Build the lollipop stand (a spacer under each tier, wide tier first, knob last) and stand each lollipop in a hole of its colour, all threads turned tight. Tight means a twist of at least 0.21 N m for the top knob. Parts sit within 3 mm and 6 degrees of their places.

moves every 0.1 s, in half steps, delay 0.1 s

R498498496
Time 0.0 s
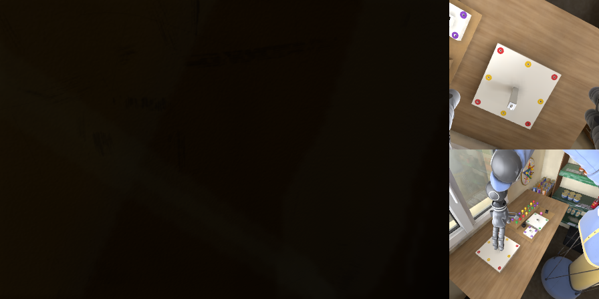C516 R416508466500600501402500482152t500408677i515590678m485590678e521396455

B500503499
B499510495
B498519490
B498529485
B498539480
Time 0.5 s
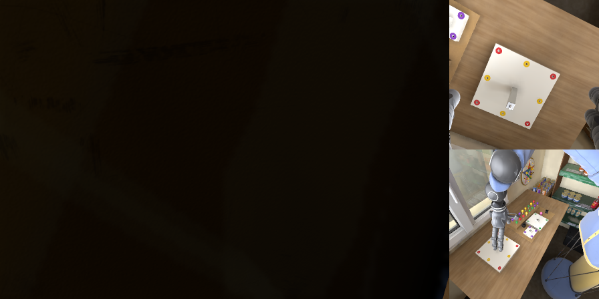C516 R414508466500600500401500484152t500408677i515590678m485590678e519396454

B497547475
B497554472
B497559469
B496564467
B496568465
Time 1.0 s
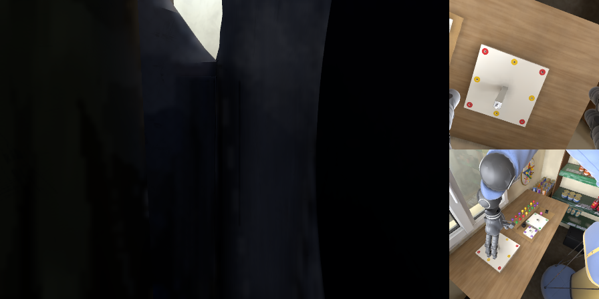C516 R403508466500600501400500494152t500408677i515590678m485590678e507396444

B496570464
B496570464
B496569464
B497566466
B497562468
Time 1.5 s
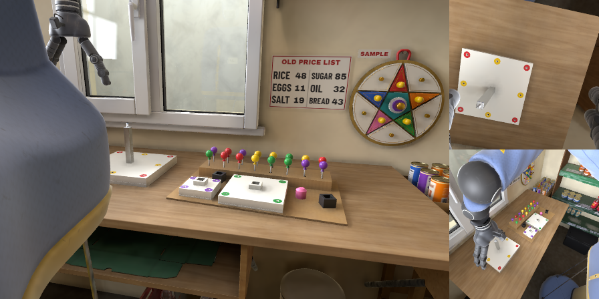C516 R388508468500600501400500507152t500408677i515590678m485590678e490396432

B497556471
B497550474
B497542479
B498533483
B499523488
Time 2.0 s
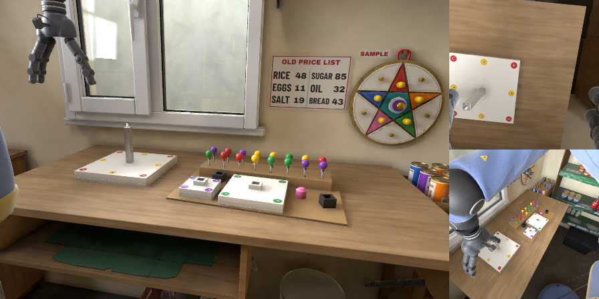C516 R378508471500600500401500517152t500408677i515590678m485590678e475396425

B499514493
hold
hold
hold
hold
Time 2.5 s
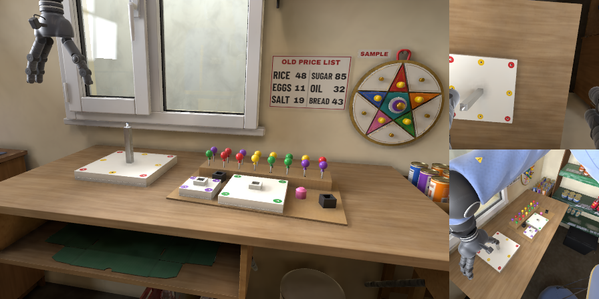C516 R376508471500600500402500519152t500408677i515590678m485590678e471396424

hold
hold
R519504492502500499500t500506500i500494500m500494500e517488489
R544510485502498499500t500512500i500488500m500488500e532474476
R572516478504498500500t500511500e560482472
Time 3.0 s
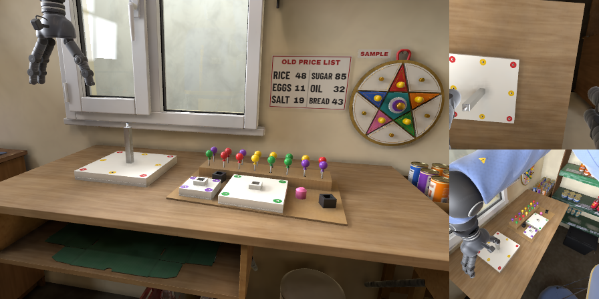C516 R379509471501600501402500518152t500412677i515587679m485587679e472395423

R591522474506498499500t500510499i500490499m500490499e579498474
R599528472504496500500t500507499i500489499m500489499e591510474
R599528472504496500500t500506500i500489500m500489500e591514472
R597526473505496497500t500506500i500488500m500488500e590514468
R596526472505496497500t500507500i500487500m500487500e588516465
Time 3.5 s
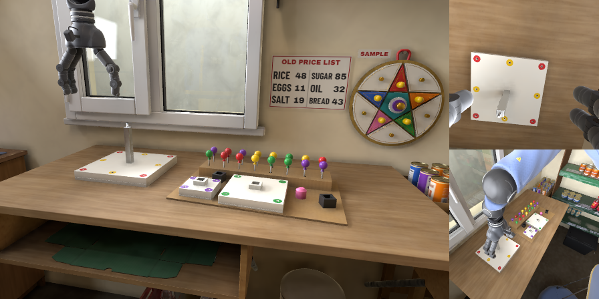C516 R404516464500600506401499515120t500426677i515569678m485569678e493393414

R598526471505498497500t500508500i500488500m500488500e595530465
R600526471505498497500t500508500i500488500m500488500
R599526472504496500500t500508500i500488500m500488500
R597526473504496500500t500509500i500488500m500488500
R599526472505498497500t500509500i500488500m500488500e586526445
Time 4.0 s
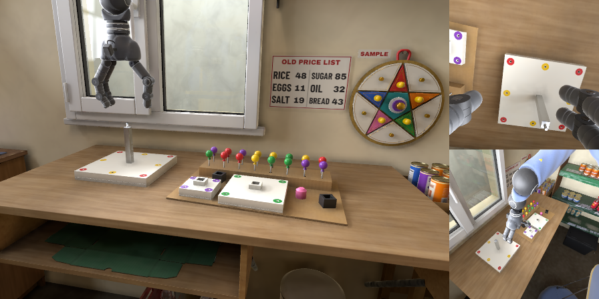C516 R431524457500599511401499512091t500437677i515551678m485551678e518400403

R598526471505498497500t500510500i500488500m500488500e582524441
R596526472505496497500t500510500i500488500m500488500e583528435
R599526472506496499500t500511500i500495500m500495500e585536430
R599526472506498499500t500512500i500495500m500495500e583538426
R600526471505498497500t500512500e581540423
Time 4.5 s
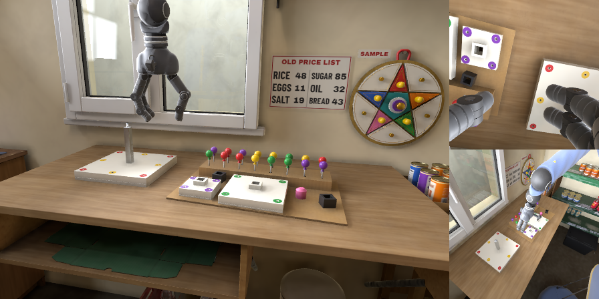C516 R459532450501599517400499509061t500452677i515536678m485536678e541407386

R599526472505496497500t500503500i500499500m500499500e577546418
R598526471505496497500t500505499i500494499m500494499e576548412
R598526471506498499500t500504500i500499500m500499500e571552408
R599526472506498499500t500506499i500497499m500497499e568552402
R599526472506496499500t500512497i500493498m500493498e564556398
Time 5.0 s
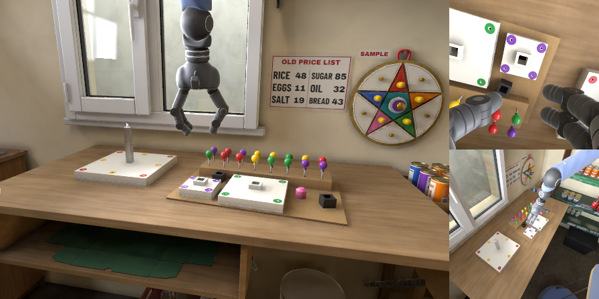C516 R486540443501598522400499506047t500463676i515532678m485532678e562418363

R599526472506496499500t500502500i500502500m500502500e557558395
R599526472505498497500t500499501i500503501m500503501
R597526473505498497500
R595526474506496499500
R594526472506496499500e536586393
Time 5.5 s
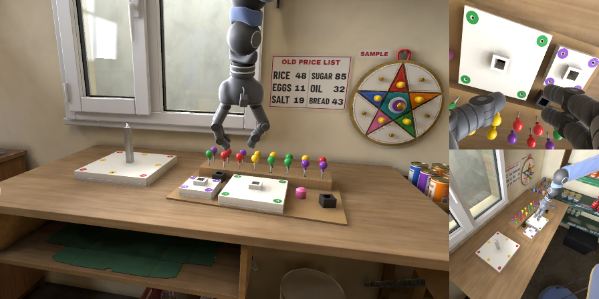C516 R513547436500596527400500502045t500466676i515533678m485533678e576434336

R596524472506498499500e530598391
R599526472506498499500e522594393
R600526471506498499500
R599526472507498496500
R597526473507498496500
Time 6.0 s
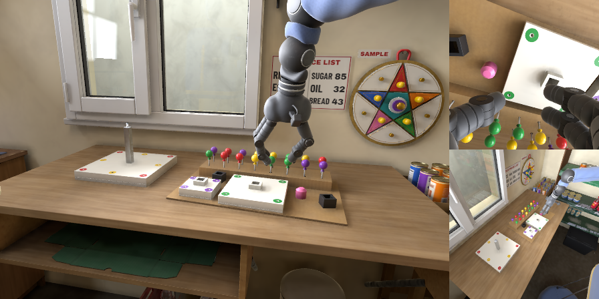C516 R540555429499595531400499499045t500465677i515533678m485533678e583456308

R597528473506496499500
R594532472506496499500
R589534475506498499500
R567532480506498499500
R543526486
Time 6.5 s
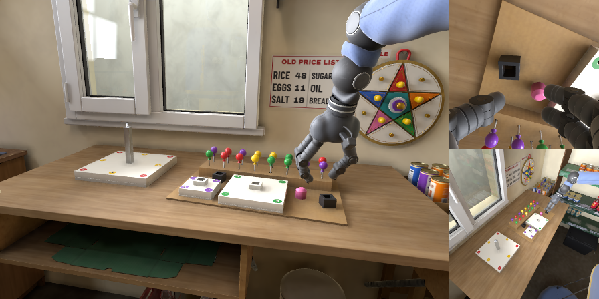C516 R565564423498593536400499496045t500465677i515533678m485533678e582466288

R519514492
hold
hold
hold
hold
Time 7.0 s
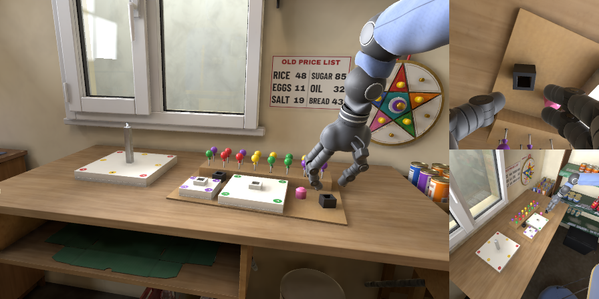C516 R569567422498593537400500496045t500465677i515533678m485533678e582468284

hold
hold
R495494498
hold
R496494500
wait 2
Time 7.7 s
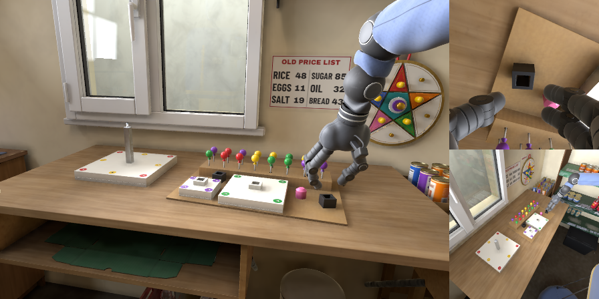C516 R569567422498593537400500496045t500465677i515533678m485533678e582468284

R501514497
R504532498
R504544498
R501546497
R499536498502502499500
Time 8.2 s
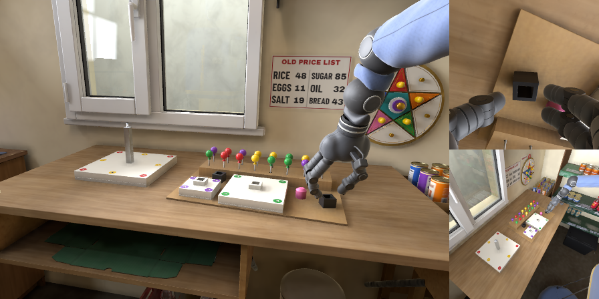C516 R570575422498593537400500496045t500465677i515533678m485533678e582467285

R496524497
R496510497
hold
Rt500504500i500497500m500496500
Rt500511500i500489500m500489500
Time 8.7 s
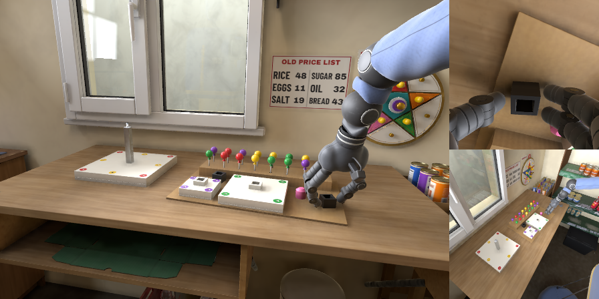C516 R570579422499593538400500496045t500465677i515533678m485533678e582468286

Rt500505499i500496500m500496500
R499500498t500512497i500489498m500491498
Rt500519493i500485496m500485495
Rt500520493i500483495m500483495
Rm500483495
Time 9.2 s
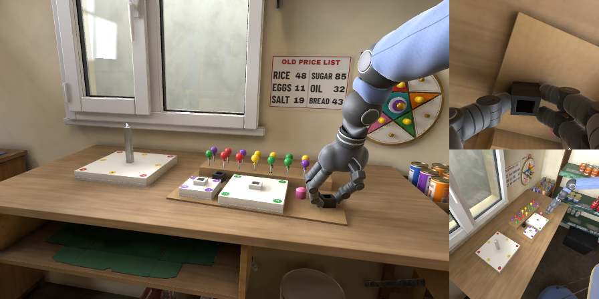C516 R570580422498593538400500496028t500475675i515526677m485526678e582468286

Rt500518493i500484495
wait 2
R493478499
R483460502
R451448510500502500500
R420450520500504500500t500513495i500488497m500488496
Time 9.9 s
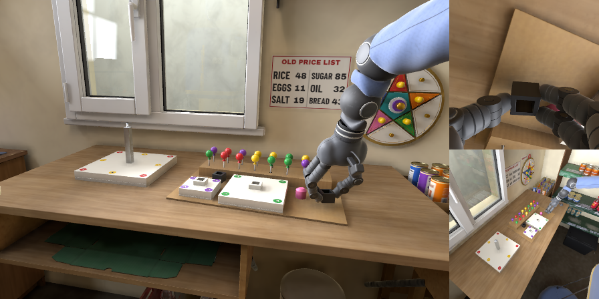C516 R568575423499592538400500497028t500475675i515526677m485525678e582468286

R400454526500504500500
R394462527498504501500t500512496i500489498m500489497
R393466525498504501500
R393468525500504500500t500514496i500489497m500488497
R392468526500504500500t500516495i500487496m500486496e499470582
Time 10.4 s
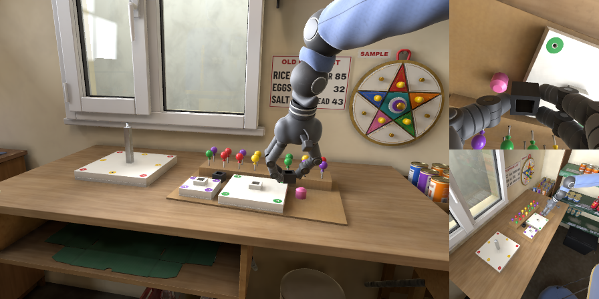C516 R541565429500593538400500501029t500474676i515526678m485525678e583463298

R392470526500504500500t500518493i500485495m500485495e495462593
R391468529500504500500t500519493i500484495m500484495
R392470528498504501500
R394470531498504501500e480464608
R395470533500504500500e473460612
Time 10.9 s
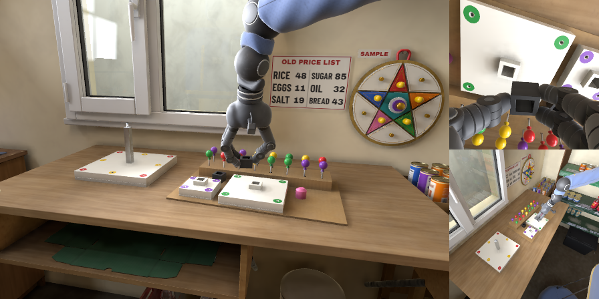C516 R513557437502593538400501505028t500475676i515526678m485525678e582454324

R396470535500504500500t500517494i500486495m500486495e467460613
R394470536499504503500t500519493i500485495m500484495e460460612
R396470539499504503500t500516494i500486495m500486495
R397470541500504500500t500512496i500490497m500489497
R398470543500504500500e438464613
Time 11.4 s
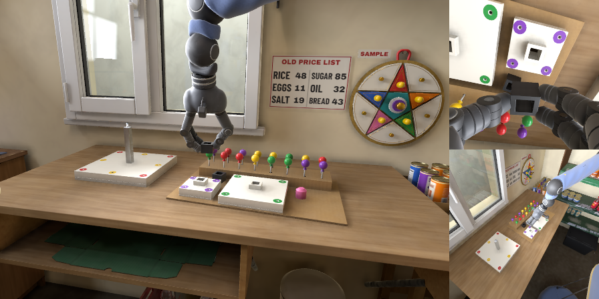C516 R486550448503593537400500509028t500474676i515525678m485525678e571442357

R399470545500504500500e430464610
R401468548500504500500t500513496e426466603
R402470550500504500500e424468595
R403470552501504502500e422472587
R403470552501504502500e419474582
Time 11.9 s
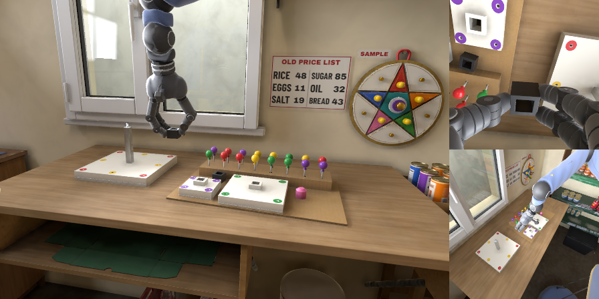C516 R460543461505593537401500514029t500474676i515526678m485525678e551431388

R404468554500504500500
R405470555502504499500
R405472555502504499500e406460566
R405474555501504502500e396440556
R406474553501504502500t500514495i500489496m500488496
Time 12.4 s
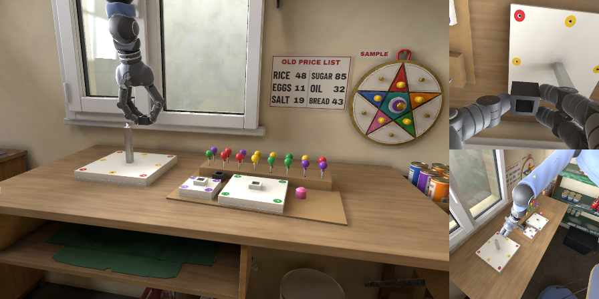C516 R435536476507593537402500518029t500474676i515526678m485525678e526422409

R411482550502504499500t500516494i500487496m500487495
R434496538502504499500t500515495i500488496m500488496
R456508524t500513496i500490497m500489497
R481508510t500515495i500488496m500488496
Rt500513496i500490497m500489497
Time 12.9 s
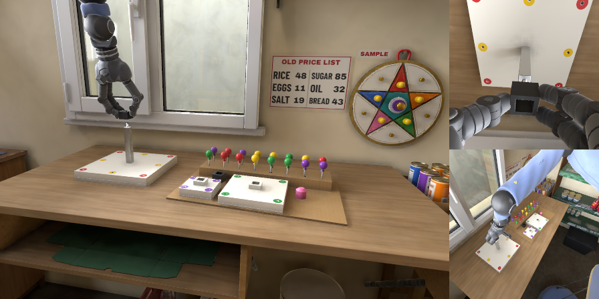C516 R417535487508593537402500521029t500474676i515525678m485525678e505417421

hold
hold
hold
hold
R496498497
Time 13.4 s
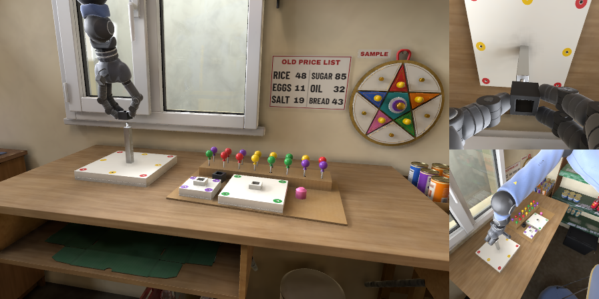C516 R417535487508593537402500521029t500474676i515525678m485525678e504417422

hold
R498498496
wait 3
R497500499
R500502500e502500499
R500504500e504504500
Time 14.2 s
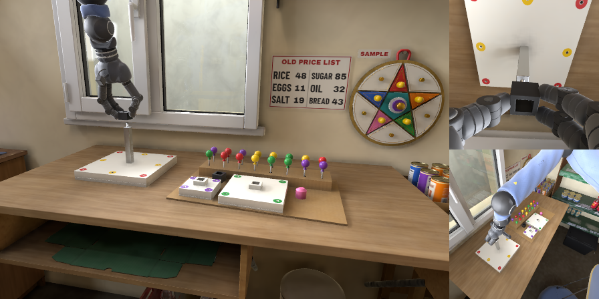C516 R417535487508593537402500521029t500474676i515525678m485525678e505418422

R500504500498500501500e507510501
R502506499
R502506499
R502506499
R499506498
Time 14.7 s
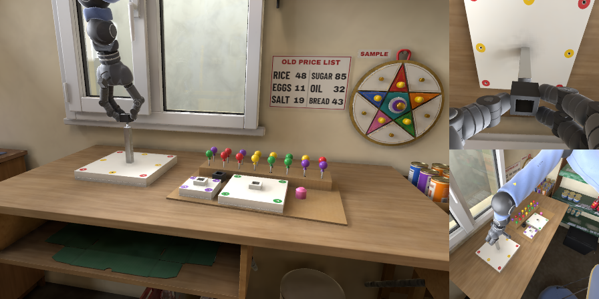C516 R418537487507593536402500521029t500474676i515525678m485525678e505418422

R497506499
R497506499
R497506499
R496508497
R496508497
